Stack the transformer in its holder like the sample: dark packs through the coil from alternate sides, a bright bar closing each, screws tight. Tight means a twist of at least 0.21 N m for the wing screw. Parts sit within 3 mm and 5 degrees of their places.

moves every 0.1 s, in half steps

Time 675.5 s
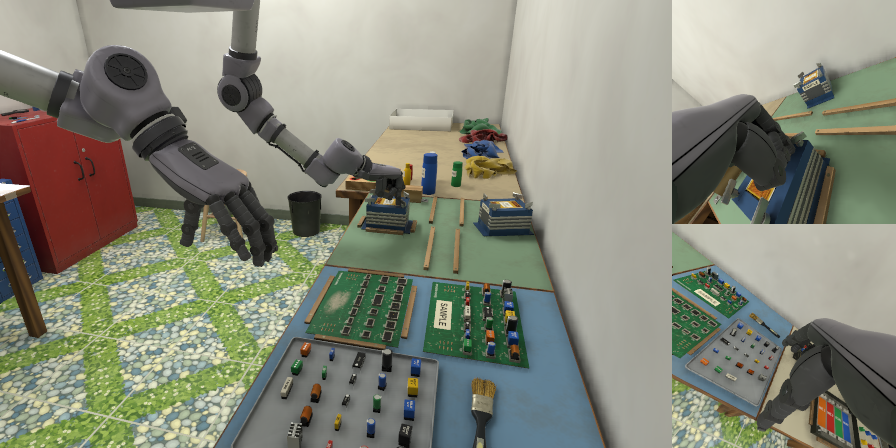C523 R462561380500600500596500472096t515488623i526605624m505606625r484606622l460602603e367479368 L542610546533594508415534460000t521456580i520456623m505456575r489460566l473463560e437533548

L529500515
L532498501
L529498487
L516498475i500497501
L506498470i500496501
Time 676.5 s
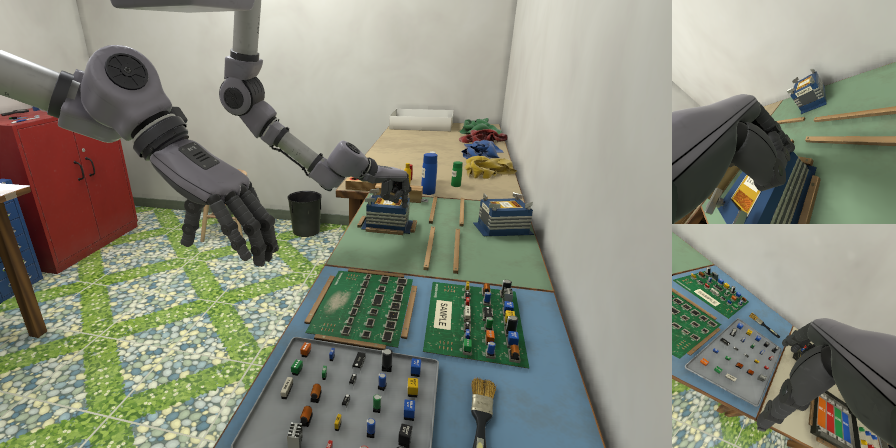C523 R462561379500600500596500472096t515488623i526605624m505606625r484606622l460602603e367479368 L544610539534594508415534460000t521456580i520452625m505456575r489460566l473463560e439534543

L472502510
L481500524
L491500529
L502500529
L508500529
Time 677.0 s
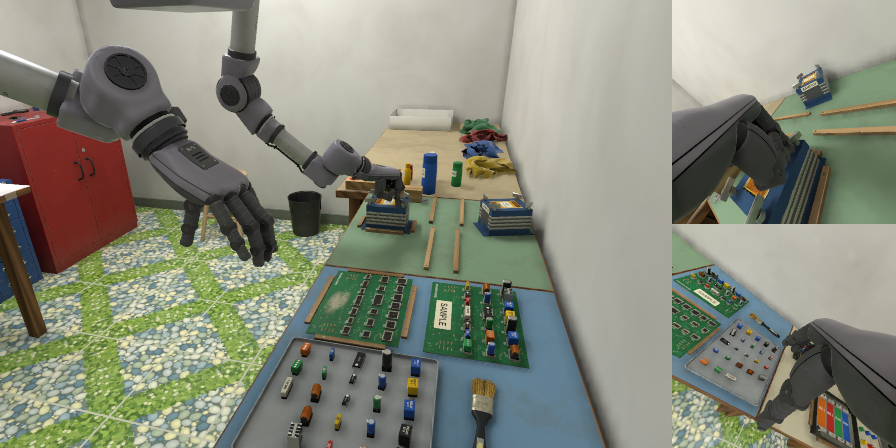C523 R462561379500600500596500472096t515488623i526605624m505606625r484606622l460602603e367479368 L541610545534594508415534460000t521456580i520455624m505456575r489460566l473463560e436533547

L517498524
L525498516
L532498505
L533498490
L521500477
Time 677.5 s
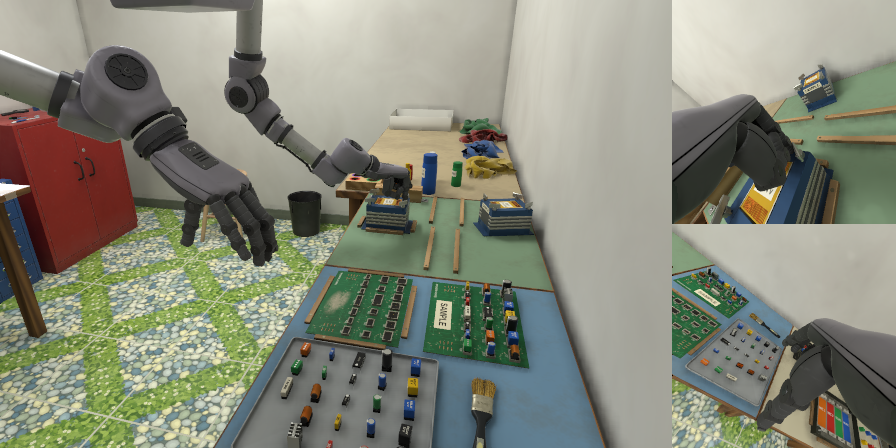C523 R462561380500600500596500472096t515488623i526605624m505606625r484606622l460602603e367479368 L547610546534594508415534460000t521456580i520455624m505456575r489460566l473463560e441534548

L511500471
L500500470i500494502
L492500471i501494502
L484500474
L475500479i500498500
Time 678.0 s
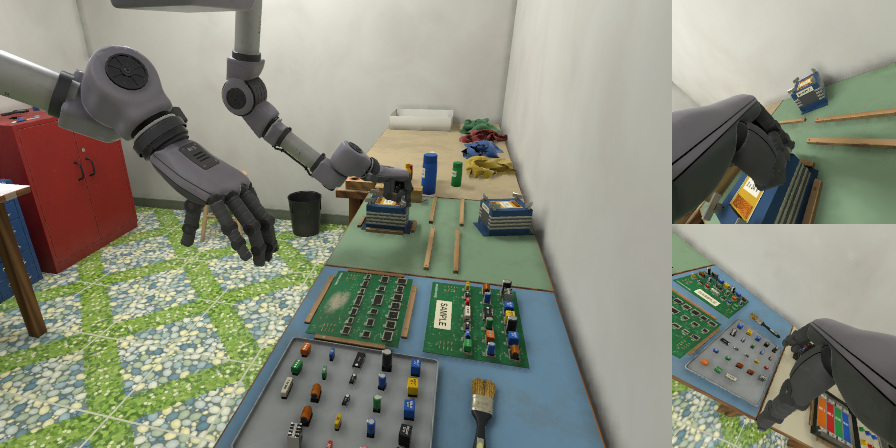C523 R462561380500600500596500472096t515488623i526605624m505606625r484606622l460602603e367479368 L546610539534594509415534460000t521456580i521448626m505456575r489460566l473463560e441535543

L472500493
L471502508i500501499
L478502521i500502499
L487500528i500502499
L498500530
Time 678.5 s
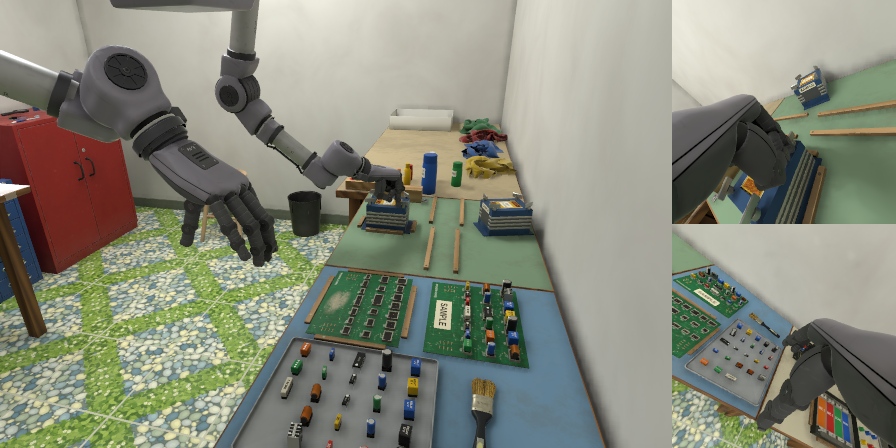C523 R462561379500600500596500472096t515488623i526605624m505606625r484606622l460602603e367479368 L541610543534594508415534460000t521456580i520455624m505456575r489460566l473463560e436533546

L508500529
L516500526
L524498519i500495501
L529498509
L532498495
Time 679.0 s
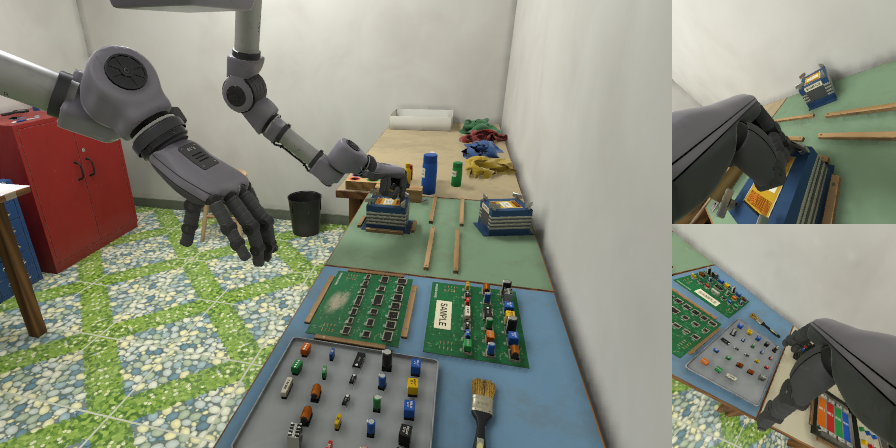C523 R462561380500600500596500472096t515488623i526605624m505606625r484606622l460602603e367479368 L546610547534594508415534460000t521457580i520456623m505456575r489460566l473463560e440533549

L523500481i501494502
L513500472
L504498471i501493502
L496498472i501493502
L488500473
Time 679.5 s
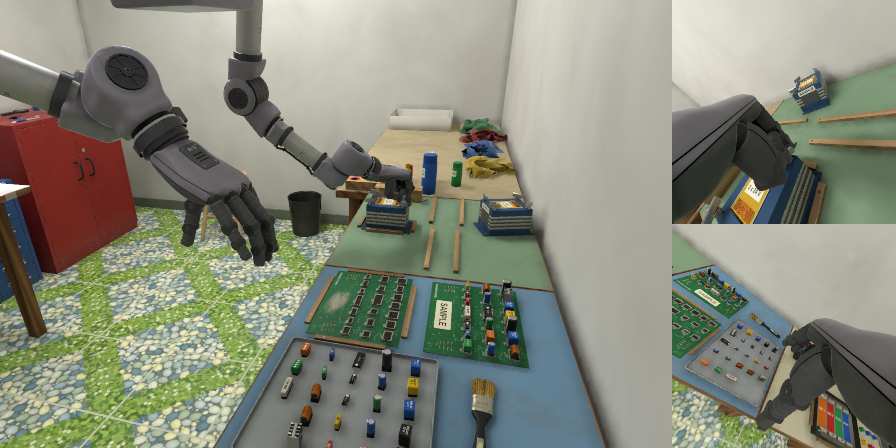C523 R462561380500600500596500472096t515488623i526605624m505606625r484606622l460602603e367479368 L547610541534594509415534460000t521456580i521450625m505456575r489460566l473463560e442535544

L478502476
L472502489
L469502503
L476500517
L484500527i500499500
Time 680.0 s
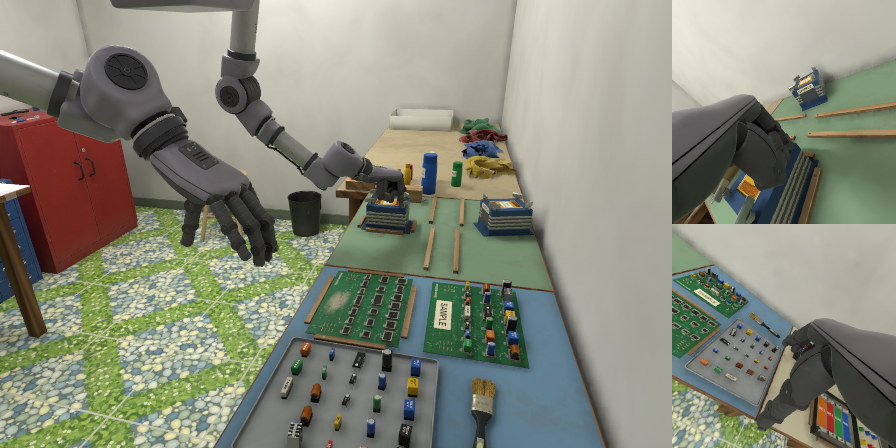C523 R462561379500600500596500472096t515488623i526605624m505606625r484606622l460602603e367479368 L541610541534594508415534460000t521456580i521450625m505456575r489460566l473463560e437534544

L496500531
L503500533
L513500529
L521500522
L529498511
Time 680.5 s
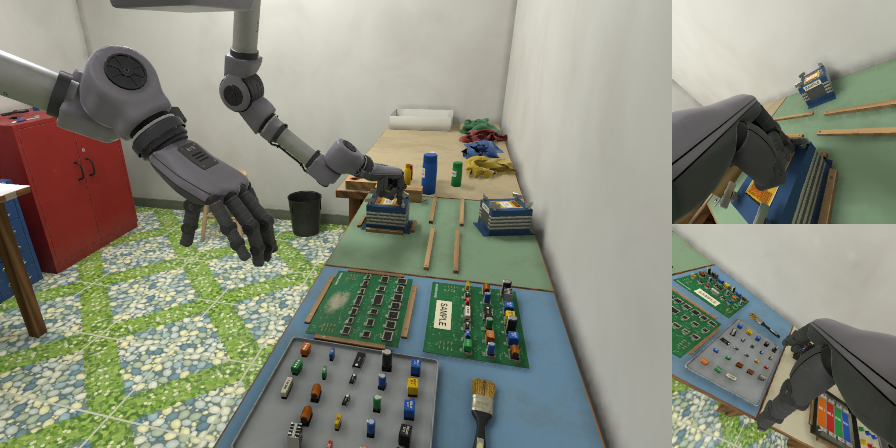C523 R462561380500600500596500472096t515488623i526605624m505606625r484606622l460602603e367479368 L543611547534594508415534460000t521456580i520454624m505456575r489460566l473463560e438533549

L533498498i501492502
L526498484
L516498475
L510498479i501492502
L507498489
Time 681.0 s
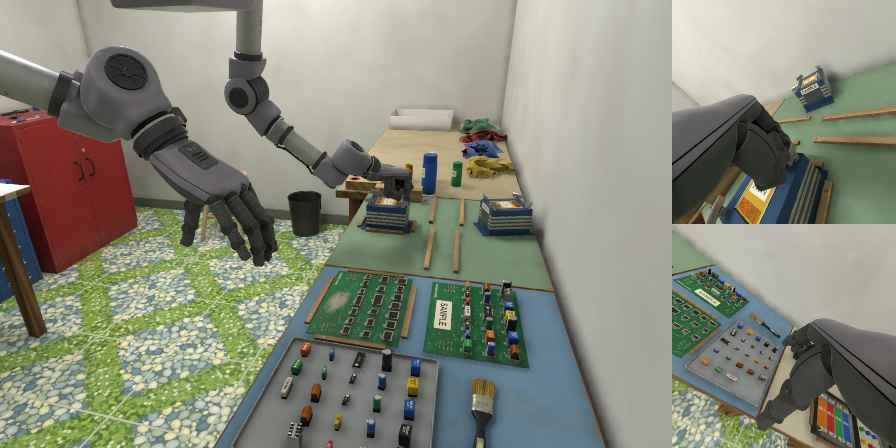C523 R462561380500600500596500472096t515488623i526605624m505606625r484606622l460602603e367479368 L547610545534594509415534460000t521456580i520452625m505456575r489460566l473463560e442534546

hold
hold
L501482502
L493466509498500501500
L464470517
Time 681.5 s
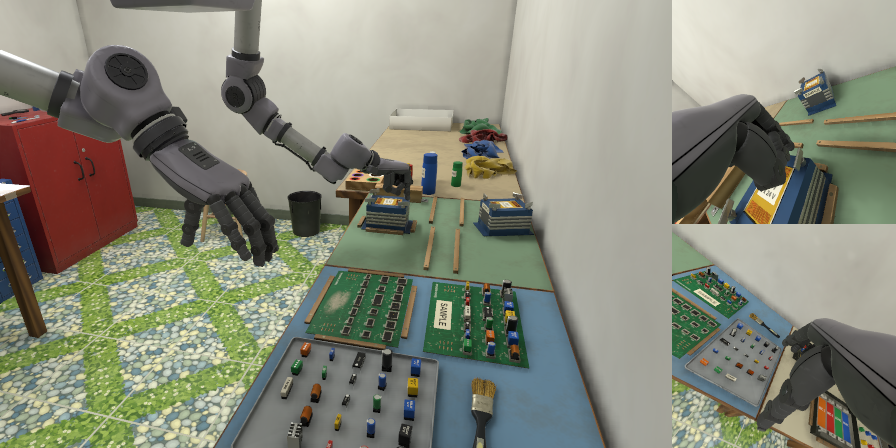C523 R462561379500600500596500472096t515488623i526605624m505606625r484606622l460602603e367479368 L546606546533594508415534460000t521456580i521450625m505456575r489460566l473463560e439534547

L434484522i500501500
L416494522i500502499
L418500521i500502499
L424506519
L434514518
